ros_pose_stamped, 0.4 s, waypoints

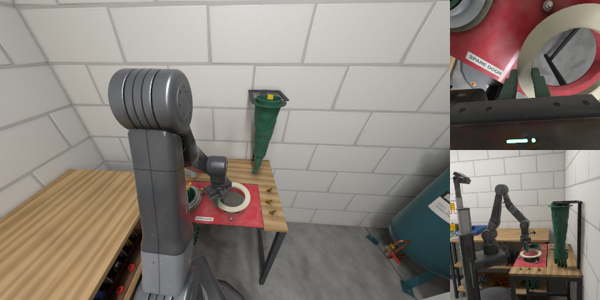R 286 -283 58, 0 0 -100, 2 -100 0, 25. Camera -97 -52 659, 68 -47 -56, -57 -82 0
pose: {position: {x: 0.2858, y: -0.2832, z: 0.0579}, orientation: {x: -1.000, y: -0.010, z: 0.001, w: 0.001}}
gripper: {position: 0.0246}

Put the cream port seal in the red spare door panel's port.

pose: {position: {x: 0.2881, y: -0.2847, z: 0.0240}, orientation: {x: -1.000, y: -0.010, z: -0.002, w: 0.005}}
gripper: {position: 0.0114}
